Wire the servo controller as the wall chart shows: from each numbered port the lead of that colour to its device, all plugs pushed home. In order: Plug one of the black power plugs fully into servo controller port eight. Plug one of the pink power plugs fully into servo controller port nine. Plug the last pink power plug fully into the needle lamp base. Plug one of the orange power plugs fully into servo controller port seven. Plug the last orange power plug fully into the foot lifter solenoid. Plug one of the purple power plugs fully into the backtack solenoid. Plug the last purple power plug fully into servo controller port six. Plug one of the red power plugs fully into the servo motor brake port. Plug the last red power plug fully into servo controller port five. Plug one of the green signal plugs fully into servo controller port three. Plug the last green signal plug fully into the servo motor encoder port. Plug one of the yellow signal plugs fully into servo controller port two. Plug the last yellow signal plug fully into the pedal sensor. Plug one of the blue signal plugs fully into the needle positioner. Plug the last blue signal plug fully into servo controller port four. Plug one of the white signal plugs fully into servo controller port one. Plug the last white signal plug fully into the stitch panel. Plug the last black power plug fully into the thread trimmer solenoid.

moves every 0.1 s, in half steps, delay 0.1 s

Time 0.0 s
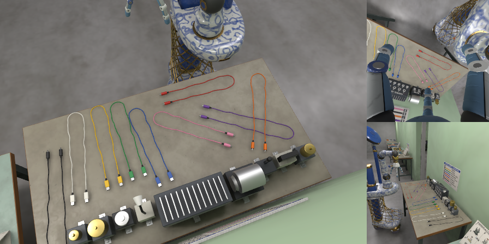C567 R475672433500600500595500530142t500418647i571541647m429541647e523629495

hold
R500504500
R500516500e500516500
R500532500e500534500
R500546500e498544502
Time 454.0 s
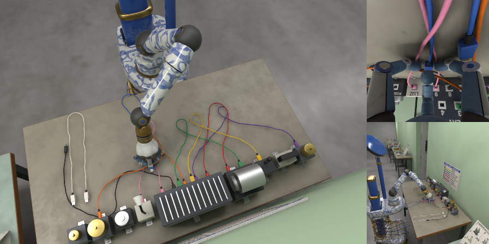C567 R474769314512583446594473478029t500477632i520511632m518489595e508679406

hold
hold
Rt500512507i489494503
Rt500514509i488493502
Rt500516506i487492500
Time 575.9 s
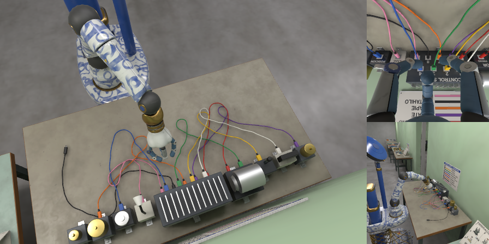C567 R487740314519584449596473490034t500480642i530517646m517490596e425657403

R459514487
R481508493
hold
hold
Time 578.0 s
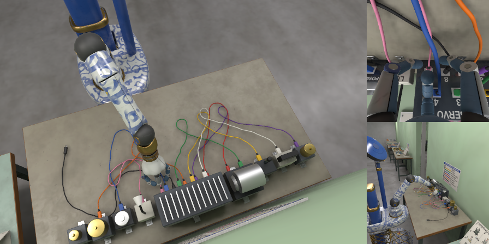C567 R484761295518584449596473490034t500480642i530517646m517490596e430667385

R505500484
hold
R502498498500500498500
hold
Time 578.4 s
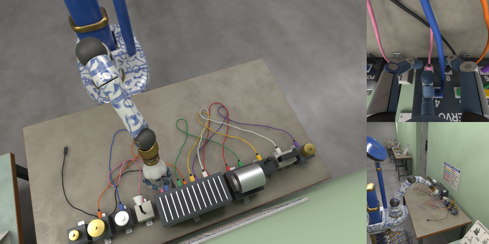C567 R485761292519584449596473490034t500480642i530517646m517490596e431669382

R500500500500500500500
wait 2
R500502498
R500504498
hold
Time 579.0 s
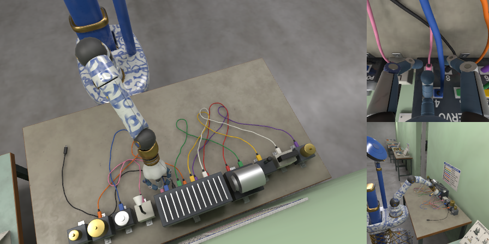C567 R485761291519584449596472490034t500480642i530517646m517490596e431669382

hold
hold
Rt500516499i487492502
Ri484491499
Rt500512500i483490498
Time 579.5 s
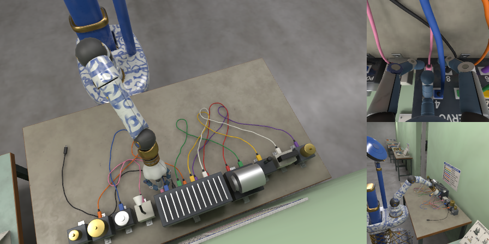C567 R485761291519584449596472490024t500488642i524514648m517490596e431669381

Ri481489494
Rt500506497i483490494
Rt500509493i481489491
Rt500508493i479488487
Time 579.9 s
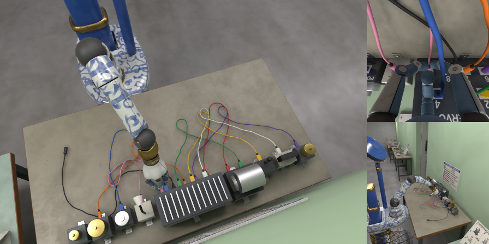C567 R485761292519584449596473490011t500493643i511507646m517490596e431669382

hold
Rt500509492
Rt500511491
Rt500514490
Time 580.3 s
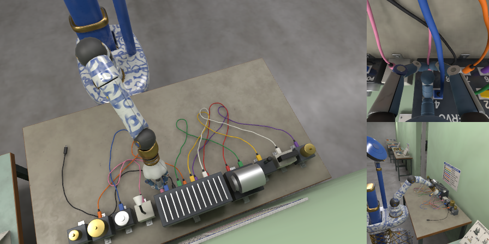C567 R485761292519584449596473490009t500493641i508506645m517490596e431669382

hold
hold
R500500494
R499500492
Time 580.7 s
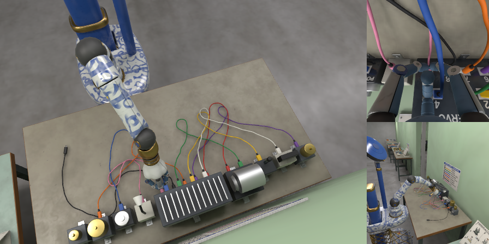C567 R485761292519584449596473490009t500494640i507508645m517490596e431669382

R501500490
R503498488
R505498486
R505500484
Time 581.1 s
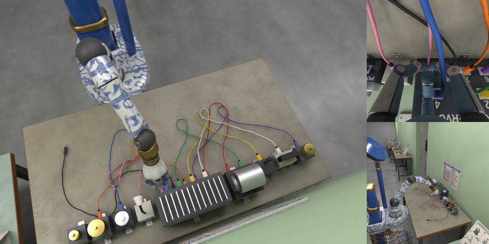C567 R485761292519584450596473490009t500494641i507507645m517490596e431669381

Rt500505500
R507502483t500510497
R505502484t500515493
Rt500520486
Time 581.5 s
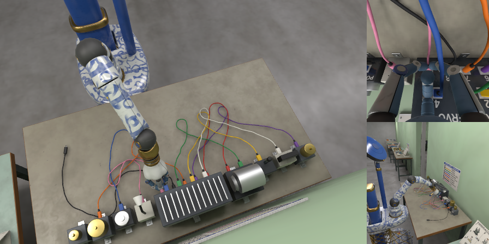C567 R485761291518584450596473490010t500491643i508505645m517490596e431670381

Rt500521486
Rt500521486
hold
hold
Rt500482500i511506499
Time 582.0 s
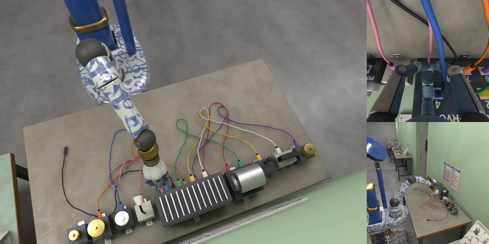C567 R485761291518585450596473490010t500493643i509507646m517490596e431670381

Rt500481501i512505499
Rt500481500i512505498
Rt500491499i513507498
Rt500502499i514508501
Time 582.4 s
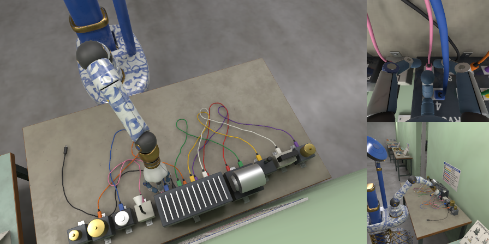C567 R486761289519584449596473490030t500474643i520511643m517490596e431670380

Rt500507499i509505503
Rt500507500i503502504
Ri500500502
hold
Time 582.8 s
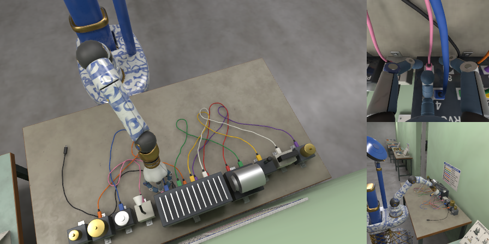C567 R486761289519584449596472490034t500480642i530517646m517490596e431670380

hold
R495496514
R490494529
R489492537
R489494539500500502500
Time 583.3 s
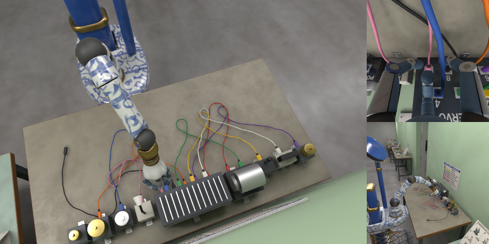C567 R485760292519584449596472490033t500481642i529517647m517490596e431668382

R489494541
R487490543
R489480539
R490468533
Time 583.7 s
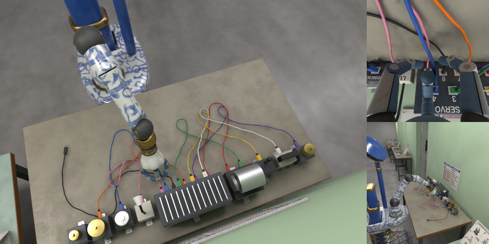C567 R482759301518584449596473490033t500481642i529517647m517490596e429664390

R490460527
R488456523
R487460517
R487466513
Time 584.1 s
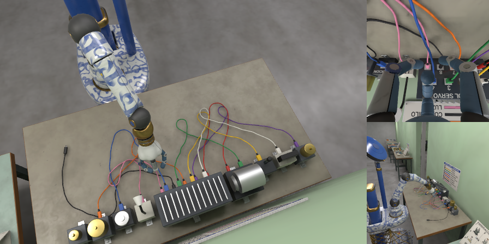C567 R480751307518584449596473490033t500481642i529517647m517490596e426659397

R490476507
R492486505
hold
hold
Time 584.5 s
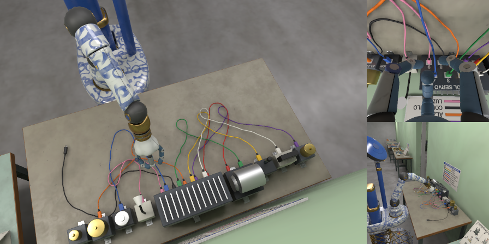C567 R478746309518584449596473490033t500481642i529517647m517490596e423657401

hold
R490498505500508500500t500502495i487493489m491505517
R479494512500518500500t500496491i490494486m464521535
R467494515500528500500i494496488
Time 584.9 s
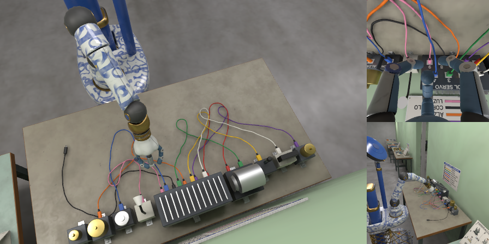C567 R477745310517584449596473488029t500482641i526515644m516490599e423657402

R463498511500534500500m472516520
R461500509500538500500m487508507
R461500509500538500500
R460502507500538500500
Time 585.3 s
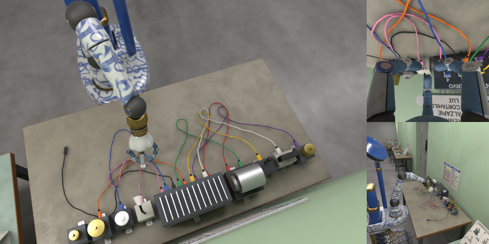C567 R469745312505584446590473466028t500477633i519511632m482510632e424656406

R460504505500538500500
R460504505500538502500
R460502507500538502500
R460502507500540500500
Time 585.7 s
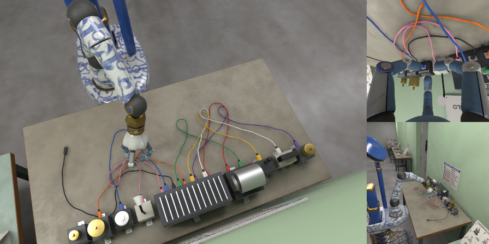C567 R460745313490584447577473443030t500477633i520511632m480512632e425656407

R462504507500538500500
R462504505500538502500
R462504505500538502500
R462504505500538500500
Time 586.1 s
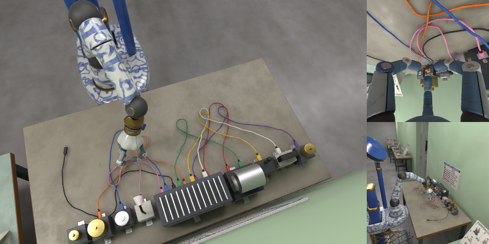C567 R451746315475584452558473423030t500477633i520511632m480512632e426656406

R462504507500538500500
R462504505500538500500
R462504505500538500500
R460504505500538502500
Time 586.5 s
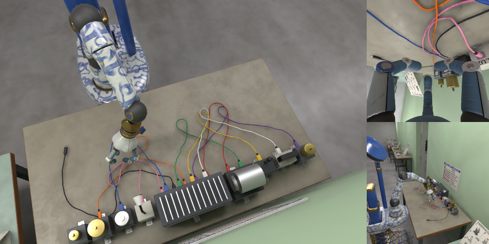C567 R443747316463584460535473410030t500477633i520511632m480512632e428657403

R462504507500538502500
R462506507500538500500
R462506505500538500500e498510476
R462506505500538500500
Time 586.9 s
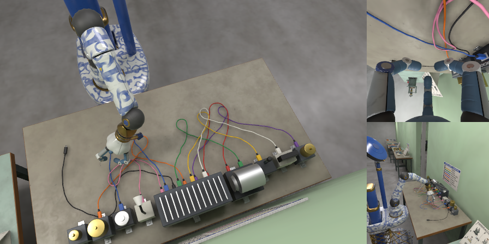C567 R434748318453584472508472404030t500477633i520511632m480512632e429659400

R462506507500538500500
R464504507502538500500
R462506505502538500500
R462506505500538502500
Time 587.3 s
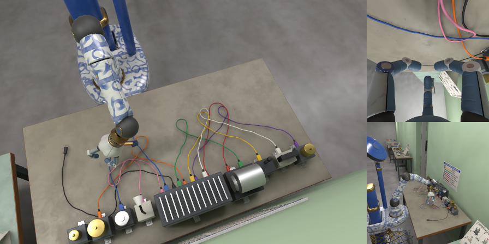C567 R426749320447584487481473406030t500477633i520511632m480512632e429661395

R462506507500538502500
R464506507500536500500
R464506505500538500500
R464506507500538500500
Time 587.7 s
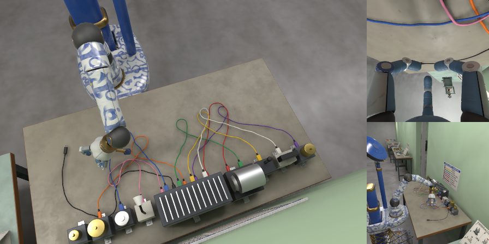C567 R419751321445584500459473413030t500477633i520511632m480512632e429663390

R462508505500538500500
R462508505500538500500
R464508507500538500500
R464506507500536500500
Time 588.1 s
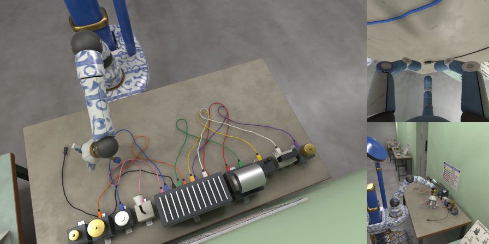C567 R410752323448584517433473431030t500477633i520511632m480512632e428666385

R464508507500538500500
R464508505500538500500
R464508507500538500500
R462508507500538500500
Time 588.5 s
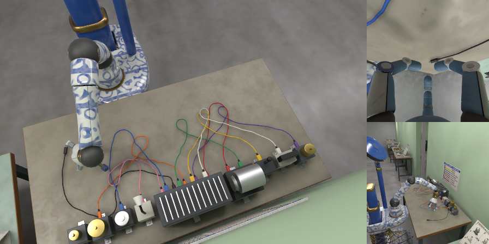C567 R404754324454584529418473449030t500477633i520511632m480512632e425669380

R464510507500538500500
R464510507500536500500
R464510507500536500500
R464510507500538500500
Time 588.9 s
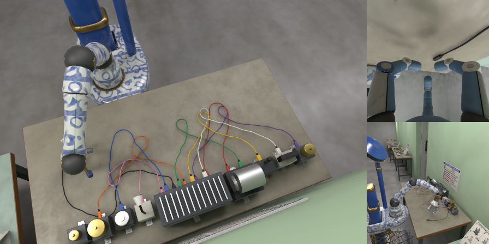C567 R397756326464584541407473474030t500477633i520511632m480512632e422672375

R464512507500538500500
R464514507500538500500
R465516509500536500500
R465518511500538500500
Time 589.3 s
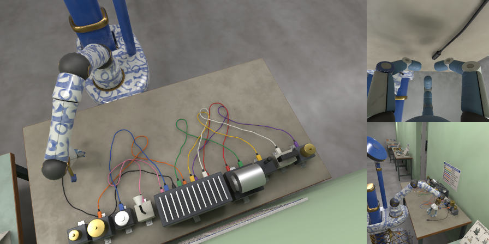C567 R389759328478584550404473504030t500477633i520511632m480512632e417676371

R467520511500536500500
R475522510500528500500
R483522509500518500500
R490512507
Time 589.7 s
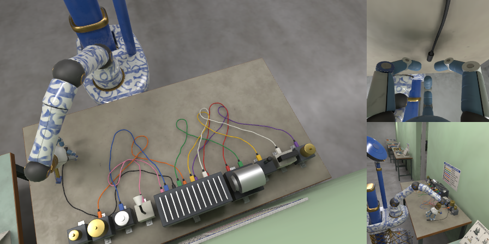C567 R383762330490584554407473525030t500477633i520511632m480512632e412679367

R498504502498502500500
hold
hold
Rm510494503
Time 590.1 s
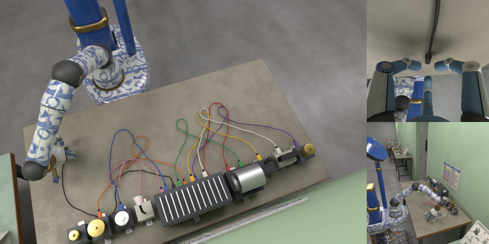C567 R381765331493584554409473531030t500477633i520511632m480512632e411679367

Rm511493503
Rm518489486
Rm519489483
Rm517490482
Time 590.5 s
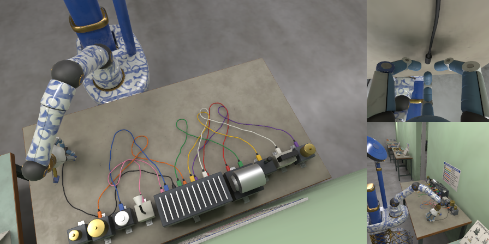C567 R381765331493584554409473531024t500477633i520511632m488507635e411679367

Rm514492480
Rm512493479
Rm510494481
hold
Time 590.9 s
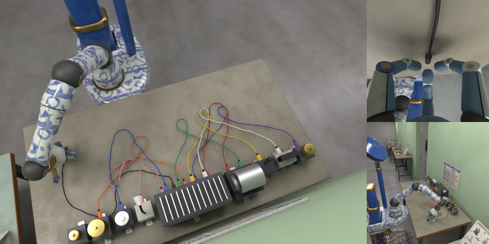C567 R381765331493584554409473531023t500477633i520511632m511493606e411679367

hold
R498506506500502500500
R499512510500504500500
R501518510500504500500
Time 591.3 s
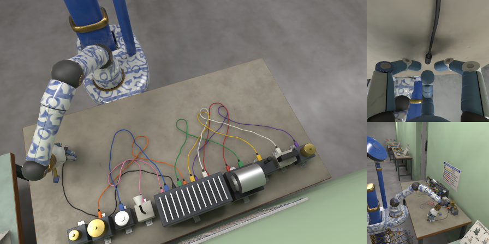C567 R381765331493584554409473531028t500477633i520511632m517489595e411679367

R500522506500504500500
R500520502
R498516502
R500510500
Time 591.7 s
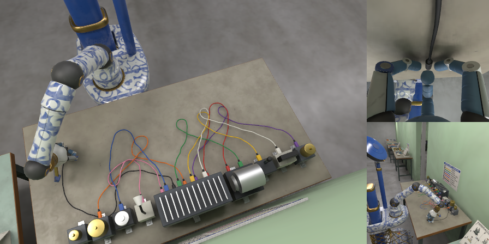C567 R381769333495584554410472534028t500477633i520511632m518489595e411680367

hold
hold
Rt500499500
Rt500497505i490494503
Rt500499507i489494503
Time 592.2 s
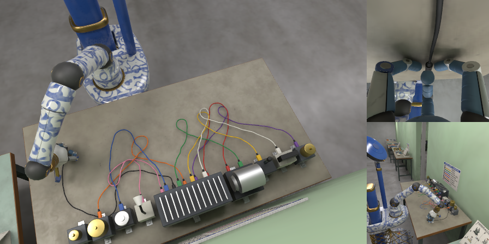C567 R381771333495584554410473534028t500478632i520511632m518489595e411680366

Rt500515508i489494503
Rt500511511i486492497
Rt500511509i484490492
Rt500514504i484486489
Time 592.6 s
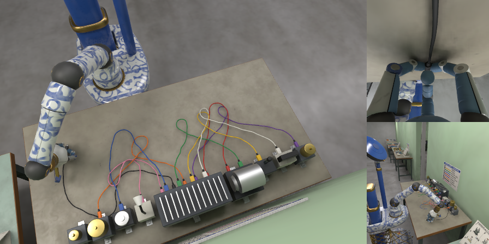C567 R382770332495584554410473534015t500488641i510510638m518489595e411680366

Rt500522495
Rt500524487
Rt500512491
Rt500497498
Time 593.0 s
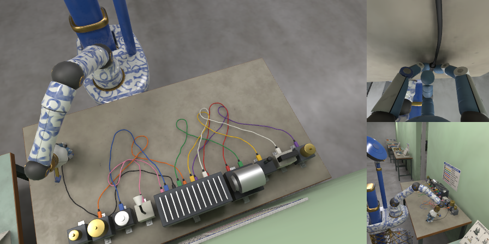C567 R382769332495584554410473534013t500498645i508519642m518489595e411680366

Rt500484502
Rt500481502
Rt500481501
Rt500496497i492484497
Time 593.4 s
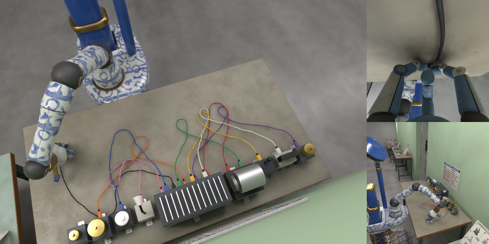C567 R381769333495584554410472534014t500491642i505514639m518489595e410680367

Rt500513491i487481484
R502508500t500520489i488482479
Rt500517490i489483477
Ri495494491
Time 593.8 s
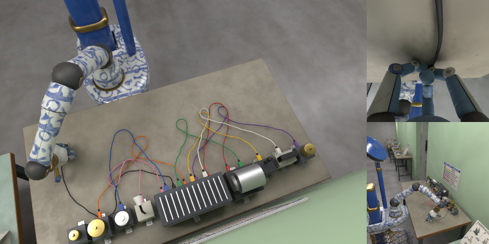C567 R381771333495584554410473534011t500494635i488493623m518489595e411681366

Ri499500500
Ri500502502
Ri501502502
hold
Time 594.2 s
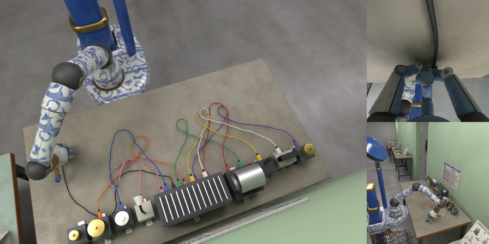C567 R381771333495584554410473534010t500499633i486492619m518488592e411680366

hold
Rt500496498i518510513m483511536
Rt500490499i523513513m478514536
Rt500486499i526515512m473516532
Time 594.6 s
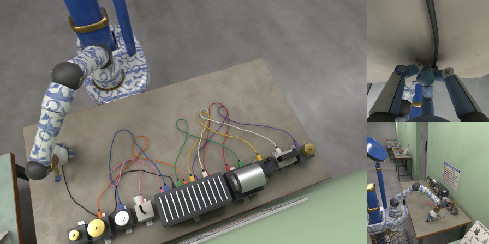C567 R381771333495584554410473534009t500499633i487493619m518489593e411680366

Rt500486498i525511506m466519526
Rt500488500i515506501m475514513
Rt500493500i512504501
Ri510503502
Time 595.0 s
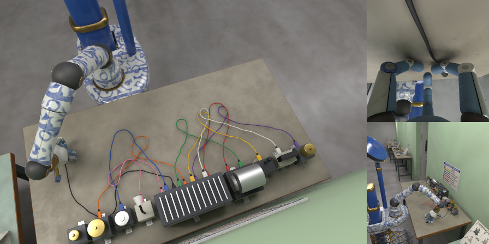C567 R381770333495584554410472534018t500480633i513510631m487507630e411680366

Ri508502502
R500500500t500499500i507502502
R500494496
R499484492i505501502
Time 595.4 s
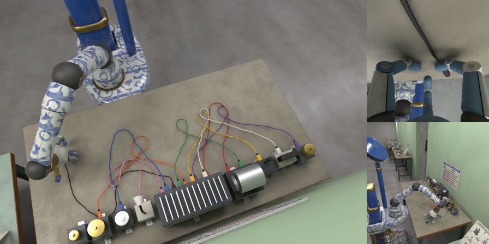C567 R381770333495584554410472534030t500477633i520512632m480511632e411680366

R499474490
R501468488i499499500
R501478492i496499499
hold
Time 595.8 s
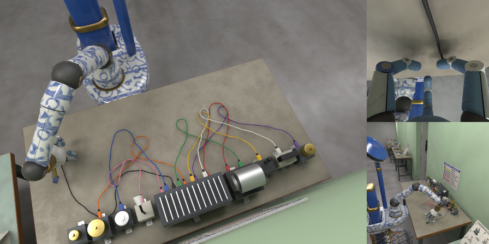C567 R381765331495584554410473534033t500477633i525513633m480511632e411680367

Ri497499500
Ri498499500
Rm508496503
Rm511494503
Rm518490487
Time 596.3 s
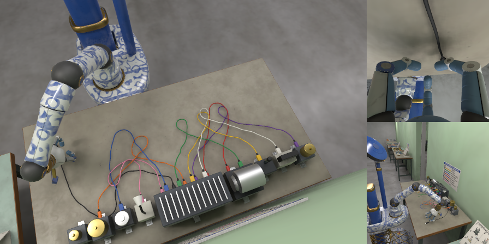C567 R381764330495584554410473534029t500477633i520511633m481510634e411680367

Rm519489484
Rm517490482
Rm514492480
Rm512493479
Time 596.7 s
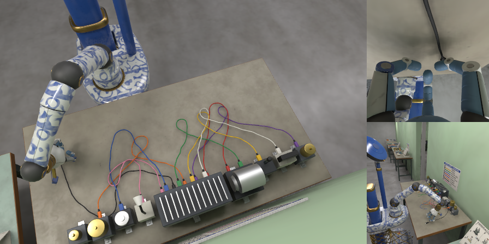C567 R381764330495584554410473534015t500477633i520511633m500500622e411680367

Rm510494481
Rm507496488
hold
hold
